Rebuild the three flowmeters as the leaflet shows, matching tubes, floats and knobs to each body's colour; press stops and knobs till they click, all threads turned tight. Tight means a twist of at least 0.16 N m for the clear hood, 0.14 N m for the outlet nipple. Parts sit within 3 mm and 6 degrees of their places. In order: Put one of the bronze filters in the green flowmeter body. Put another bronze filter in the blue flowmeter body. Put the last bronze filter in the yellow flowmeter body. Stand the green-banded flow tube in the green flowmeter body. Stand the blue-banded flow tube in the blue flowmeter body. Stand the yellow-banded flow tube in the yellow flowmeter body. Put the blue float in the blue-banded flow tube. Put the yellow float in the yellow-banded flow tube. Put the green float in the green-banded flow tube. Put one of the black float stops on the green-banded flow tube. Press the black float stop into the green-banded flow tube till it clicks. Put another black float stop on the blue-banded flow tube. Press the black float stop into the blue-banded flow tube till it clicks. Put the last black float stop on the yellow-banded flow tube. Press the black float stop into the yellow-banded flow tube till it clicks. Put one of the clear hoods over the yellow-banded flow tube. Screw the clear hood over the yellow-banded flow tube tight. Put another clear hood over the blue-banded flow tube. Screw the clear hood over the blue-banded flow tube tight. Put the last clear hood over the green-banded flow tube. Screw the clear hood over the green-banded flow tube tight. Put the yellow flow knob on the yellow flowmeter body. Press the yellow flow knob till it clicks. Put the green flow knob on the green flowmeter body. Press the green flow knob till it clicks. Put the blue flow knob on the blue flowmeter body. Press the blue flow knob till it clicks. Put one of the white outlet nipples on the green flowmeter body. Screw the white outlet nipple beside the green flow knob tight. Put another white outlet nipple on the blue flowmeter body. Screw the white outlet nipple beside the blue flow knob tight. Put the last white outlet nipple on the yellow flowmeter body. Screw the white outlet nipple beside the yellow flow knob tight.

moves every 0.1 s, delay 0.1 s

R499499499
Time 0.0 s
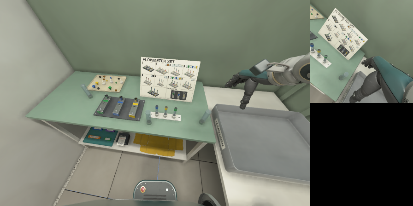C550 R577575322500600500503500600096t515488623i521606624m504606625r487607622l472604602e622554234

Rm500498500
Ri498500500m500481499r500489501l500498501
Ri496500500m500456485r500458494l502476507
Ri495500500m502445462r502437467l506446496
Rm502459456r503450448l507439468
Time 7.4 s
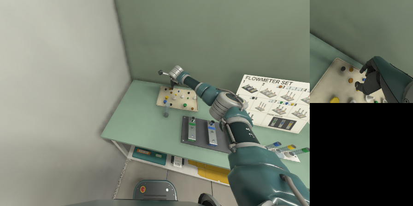C550 R534641406500600501532499595017t515524624i515569625m506544574r490540566l479539560e564581308

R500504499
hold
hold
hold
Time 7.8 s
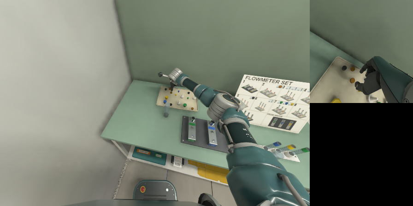C550 R534644407500600502532498595017t515524624i515569625m506544574r490540566l479539560e563582308

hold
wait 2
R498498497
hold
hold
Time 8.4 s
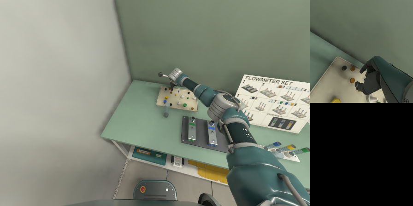C550 R534644407500600502532498595017t515524624i515569625m506544574r490540566l479539560e563582308

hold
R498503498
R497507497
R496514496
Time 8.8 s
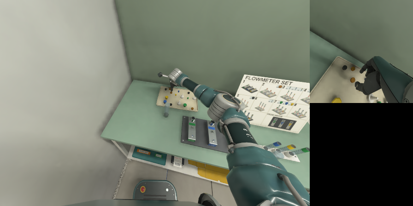C550 R533645406500600502532498595017t515524624i515569625m506544574r490540566l479539560e563582308

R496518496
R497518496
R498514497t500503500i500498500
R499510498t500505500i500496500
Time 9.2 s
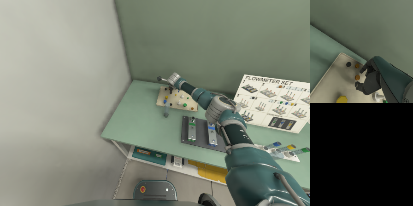C550 R532651405500600502532498595017t515524624i515569625m506544574r490540566l479539560e562585307

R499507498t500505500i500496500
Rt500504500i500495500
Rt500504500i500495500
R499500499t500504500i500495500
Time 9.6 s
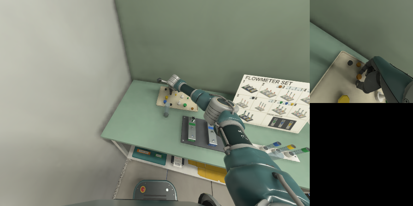C550 R532654405500600502532498595010t515529624i515564625m506544574r490540566l479539560e561586307

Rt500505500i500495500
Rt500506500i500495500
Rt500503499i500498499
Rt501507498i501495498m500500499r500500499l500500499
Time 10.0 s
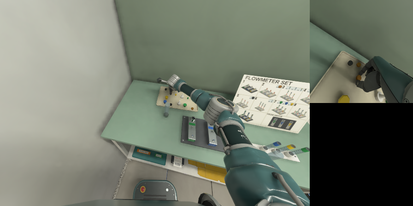C550 R532654405500600502532498595007t514530625i515560626m506544574r490540566l479539560e561586308

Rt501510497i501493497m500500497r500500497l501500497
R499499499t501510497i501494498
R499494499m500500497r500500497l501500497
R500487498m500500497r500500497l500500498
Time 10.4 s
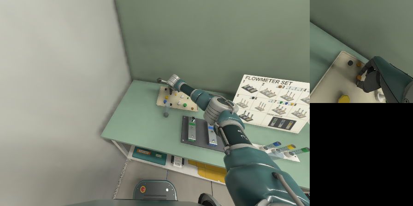C550 R532654405500600502532499595005t515531624i516559625m506544572r490540563l479539557e560586307

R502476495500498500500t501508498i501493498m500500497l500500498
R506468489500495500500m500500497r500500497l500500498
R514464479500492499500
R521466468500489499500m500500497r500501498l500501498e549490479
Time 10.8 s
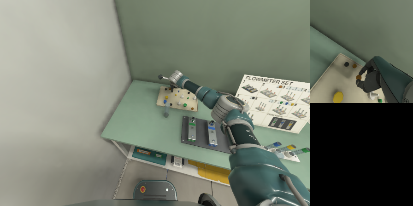C550 R534644402500600502528498596005t515532624i516560625m506544568r491540560l479539554e567583306

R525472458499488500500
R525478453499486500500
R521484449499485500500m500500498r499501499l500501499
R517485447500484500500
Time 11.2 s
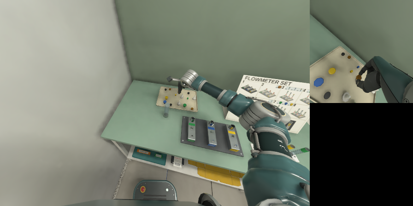C550 R544634386501600502510498599005t515532624i516560625m506544566r491541559l479540553e588579295

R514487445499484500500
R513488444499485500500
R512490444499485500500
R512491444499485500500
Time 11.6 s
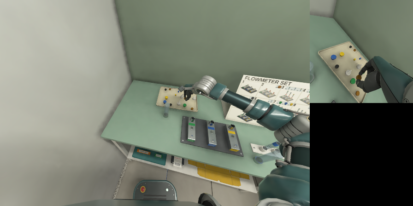C550 R550628364500600502489498599005t515532624i516560625m506544564r490542558l478541552e605574279

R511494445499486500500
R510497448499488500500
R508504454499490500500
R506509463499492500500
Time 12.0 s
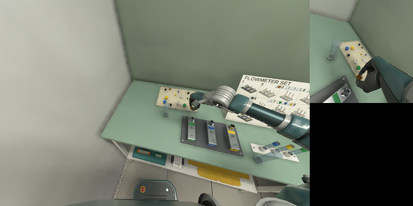C550 R554626343501600502471498596005t515532624i516560625m506544564r490542558l478541552e616569260

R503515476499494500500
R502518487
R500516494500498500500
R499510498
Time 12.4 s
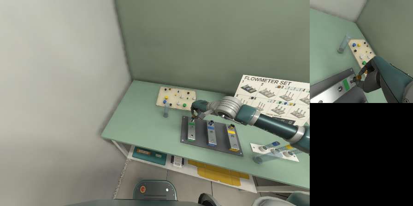C550 R556633334501600501464499593005t515532624i516560625m506544564r490542558l478541552e619567251

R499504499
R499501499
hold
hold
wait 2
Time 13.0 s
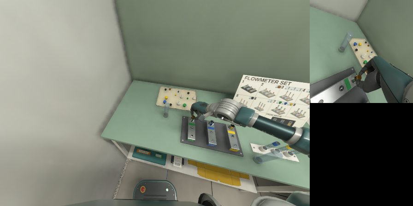C550 R556635334500600502464499593005t515532624i516560625m506544564r490542558l478541552e619567251

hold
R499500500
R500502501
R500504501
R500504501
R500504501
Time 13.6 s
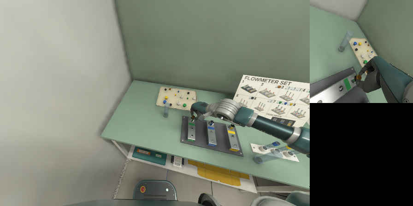C550 R557636335500600502464499593005t515532624i516560625m506544564r490542558l478541552e619568252

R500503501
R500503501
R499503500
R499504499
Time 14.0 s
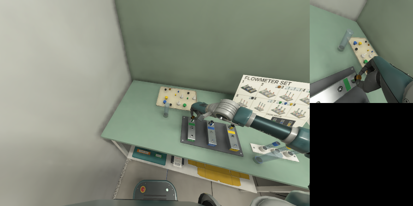C550 R557637336500600502464499593005t515532624i516560625m506544564r490542558l478541552e619568252

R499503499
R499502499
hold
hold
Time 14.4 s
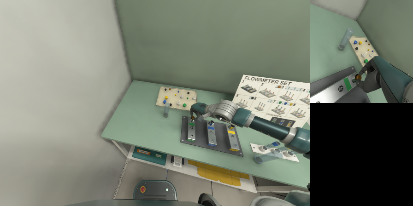C550 R557639336501600502464499593005t515532624i516560625m506544564r490542558l478541552e619569252

hold
Rt501504499i500496499
Rt500499500i500499500
Ri500501500
Rt500498500i500502500
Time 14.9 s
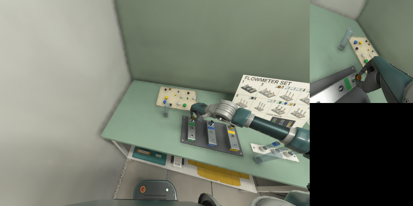C550 R557639336500600502464499593007t515530624i515560626m506544564r490542558l478541552e619569252

Rt500498500i500503500
Rt500497500i500503500
Rt500498500i499504500m500500502r500500502l500500502
Rm500499505l500499504
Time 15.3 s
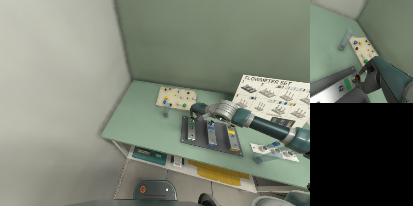C550 R557639336500600502464499593011t514528624i516564626m506544564r490542558l478541552e619569252

Rm500500504r500497504l500499503
Rm500498504r500498504
Rm500499504l500500502
Rr500500502
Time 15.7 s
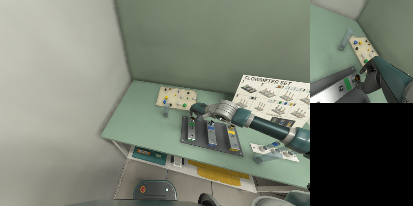C550 R557639336500600502464499593012t514527624i515566626m506542569r490539563l478540556e619569252

Rr500500502
Rm500501502l501500502
R499496499
R499491498m500501502r500501501
R498482493r500501501l500499501
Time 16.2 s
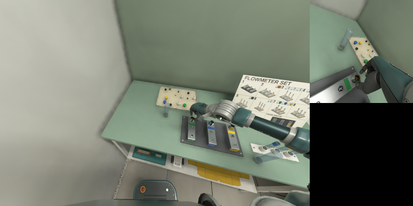C550 R557638336500600502464499593012t514527624i515566626m507543573r490539565l479540558e619569252

R496474484
R495469477
R494469475
R494473476
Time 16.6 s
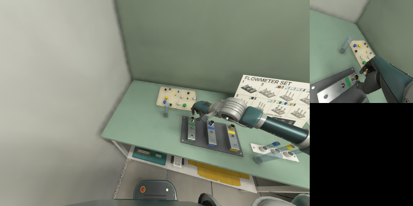C550 R556627329500600502464498593013t514527624i515566626m507543574r490540566l478539559e620565248

R494478480
R496484485
R497492489
R498497493
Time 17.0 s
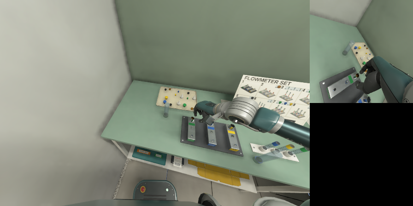C550 R554619322500600502464498593013t514527624i515566626m507543574r490540566l478539559e621561242

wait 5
R498500499
hold
hold
hold
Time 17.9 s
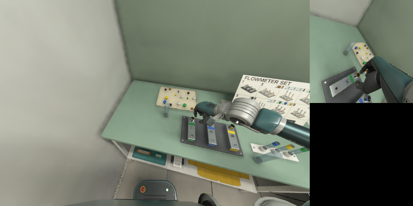C550 R554619321500600502464499593013t514527624i515566626m507543574r490540566l478539559e622560241

B501502505
B503509519
B506518538
B508525553
B509528558
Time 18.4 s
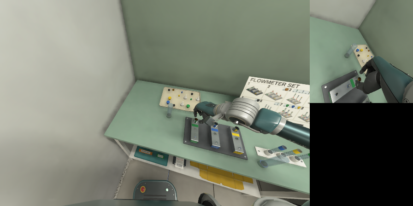C550 R553619322500600502464498593013t514527624i515566626m507543574r490540566l478539559e620560242

B508526552
B506519538
B503509518
hold
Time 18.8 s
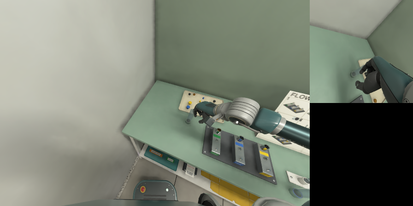C550 R554619321501600502463499593013t514527624i515566626m507543574r490540566l478539559e623560239

hold
hold
hold
hold
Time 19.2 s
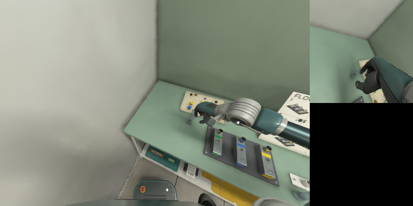C550 R554619321500600502464498593013t514527624i515566626m507543574r490540566l478539559e621560240

hold
R499499499
hold
hold
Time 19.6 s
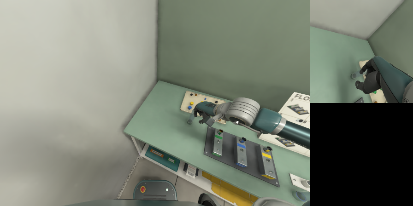C550 R554619321500600502464499593013t514527624i515566626m507543574r490540566l478539559e622560241

R499494499t501505500i501494500
R499488500
R502484508500502500500t501505500i501494500
R506484519500503500500t500504500i500494500
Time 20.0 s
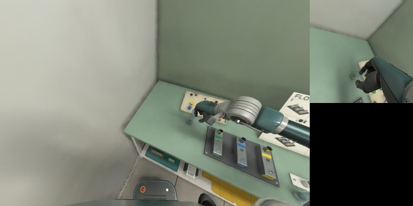C550 R554617321500600502464498593007t515531624i516562626m507543574r490540566l478539559e622560240

R511489533500505500500t500504500i500494500
R515497543500507500500t500504500i501494500
R517505548500509500500t500504500i501494499
R517509549500510499500t500504500i501495499
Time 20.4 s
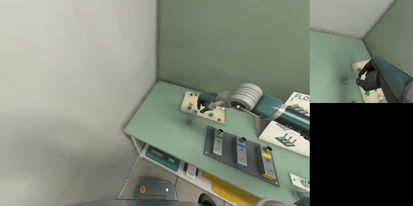C550 R559613334500600501470499595000t515535624i516555626m507543574r490540566l478539559e620562248

R517511548500510499500t500504500
R517513547500510500500t500505500
R517514547501511500500t500503500i500499500
R517516548501511499500t500506498i500495498m500500499r500500499l501500499e485510531
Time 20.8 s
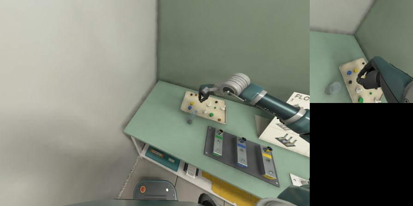C550 R566617354500600500484500599000t515539625i517552625m507543574r490540566l478539559e616567260

R517517548501511499500t500505498i501494498m500500497r500500497l501500498
R517517547501511500500l501500497
R517518546501511500500i501495499m500500497r500500497
R516519546501510499500m500500497r500501498l500501498
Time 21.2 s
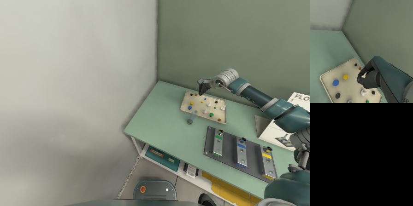C550 R574624373500600500499500600000t515540624i517551625m507543571r490540564l479539557e609572273

R515521543500509499500r500501498
R514523539500508499500
R512523531501507499500
R508523523501506499500
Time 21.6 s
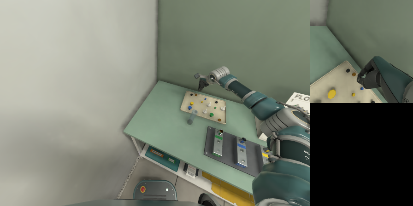C550 R581633391500600499512501599000t515540624i517551625m507543569r490541561l479540555e598576287

R505521514
R502519507501502500500t500504498
R501514502
R499509499i501497499
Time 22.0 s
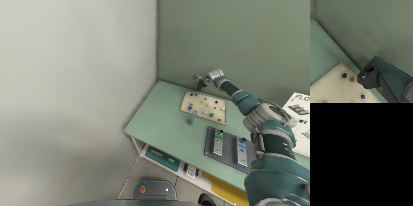C550 R583642398500600499517501598000t515539624i517551625m507543568r490541561l479540555e591580293

R499504499
hold
hold
Ri500499499
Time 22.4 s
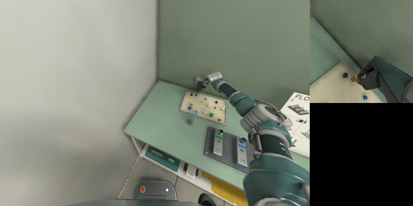C550 R583645399500600500518500598000t515538624i518549625m507543568r490541561l479540555e589581293

R499498498
Rt500505499m500500501
hold
Ri500501500r500500501
Rt500505498m500500501l500499501
Rt500504498i500502500m500500501r500500502
Rm500500502l500499502
Rt500505499i500501500m500500501l501500501
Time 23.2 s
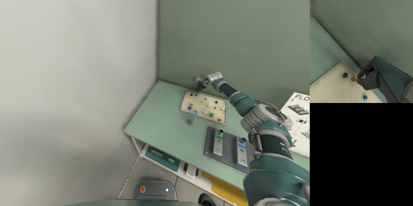C550 R584645399500600500518500598000t515538624i518549625m507543570r490541563l478539557e590581293

Rt500506498i500500499m500500499r500500499l501500500
Rl500501498
Rt500505499i500501500
Rt500505499r500501499
R499500498m500500499r500501499
R499505498t500504498i500502500l501500500
R499511499m500500501r500500501l501500501
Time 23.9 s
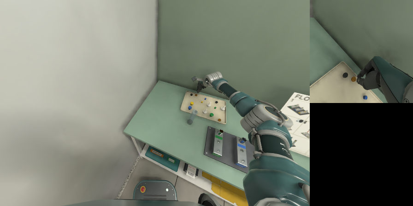C550 R584645399500600500518500598000t514538624i518549625m507543569r490541561l478540555e590581293

R498516499
R498517499t500505499i500501500m500500501r499500500
R498513499m500500499r500500499l500500499
R499507498
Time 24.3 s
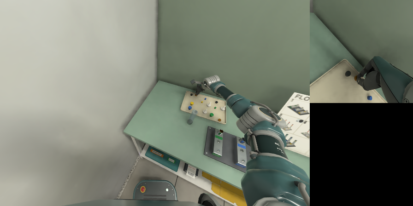C550 R583652399500600500518500598000t514538624i518549625m507543570r490541562l479540556e588584294

R498502496r500500499
R498500494t500504498i500502500
R498500492i500501500
R499500492t501506499i500500499r500500501l500500501
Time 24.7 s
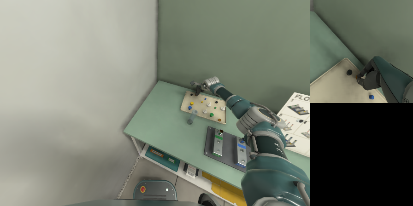C550 R583653398500600500518500598000t514538624i518549625m507543569r490541561l479540555e588584293

R498500492i500499499r500500501
R498500493t501507499r500500499l501500500
R498500494t501506499i499500500r500500499l501500500
R499499495t501505499i500501500m500500501r500500501
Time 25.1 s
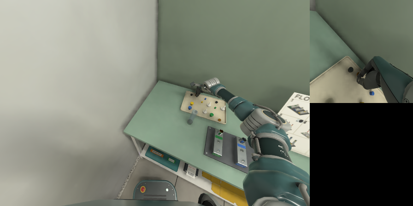C550 R583653395500600500518500598000t514538625i518548625m507543569r490541561l479540556e590584291

R498496497t501499499i499507501m500500502l500500501
R499494498t500491500i498515502m500500504r500499503l500500502
Rt500487499i497520501m500500504r500499503
Rt500489500i497520501r500499503l500500502
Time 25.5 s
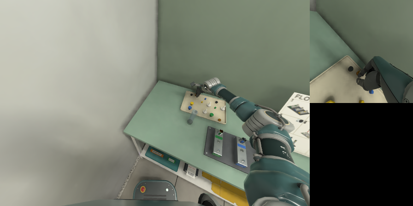C550 R583652394500600500518500598001t515534625i517556627m507543572r490540564l479540557e591584290

Ri499510499r500500502
Ri500502498
Rl500499501
Ri500499499
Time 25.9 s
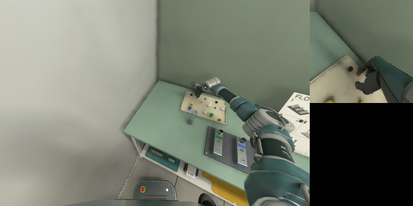C550 R583652395500600500518500598016t515525624i515569626m507543574r490540566l478540559e592584290

R498497499t500505500i500496500
R498492499i500497500
R499487500500501499500t500505500i500496500
R500481503500504499500t500504500i500496500
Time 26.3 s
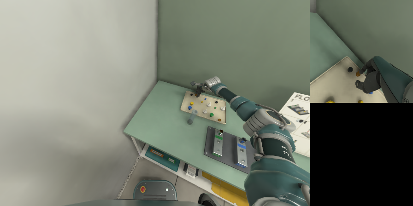C550 R583650395500600500518500598010t515529624i515565625m507543574r490540566l478539559e592583290

R500479506500506500500t500504500
R499484509500506500500t500504500i500496500
R500493508500505500500t500504500i500496500
R499501504t500504500i500496500
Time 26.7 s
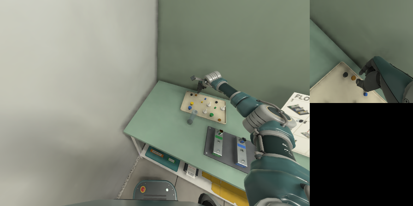C550 R583643398500600500525500597003t515534624i515561625m507543574r490540566l478539559e591580292

R500503500t500504500i501496500
R499503498t500504500i501496500
Rt500505500i501496500
Rt500505500i500496500
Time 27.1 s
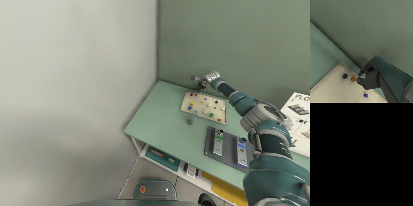C550 R583645399500600500527500596000t515539624i516556626m507543574r490540566l478539559e589581294

Ri500495500
Rt500505498i500495498m500500499r500500499
Rt500506498i501494498m500500497r500500497l501500498
hold
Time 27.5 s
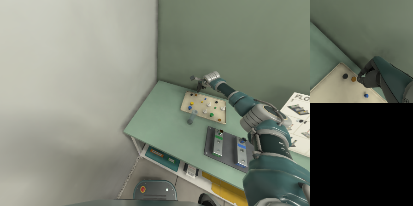C550 R583645399500600500527500596000t515542624i516553626m507543573r490540566l478539559e589581294

Rm500500497r500500497l501500497
R499500499m500500497r500501498
R499505499r500501498l500501498
R499511499
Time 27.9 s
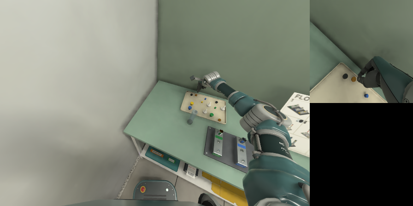C550 R583645399500600500526500596000t515542624i516553626m507543569r490540562l479539556e589581294

R499516499
R499517499t501504499i501496499
R499513498
R499507498
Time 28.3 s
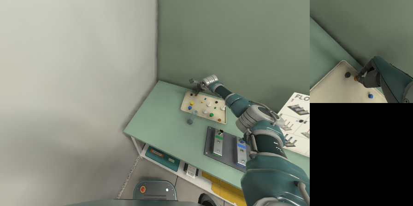C550 R583652399500600500526500596000t515542624i517554626m507543569r490541561l479540555e587583294

R498502496t500504498
R497500494
R497500493
R498500492i501495498
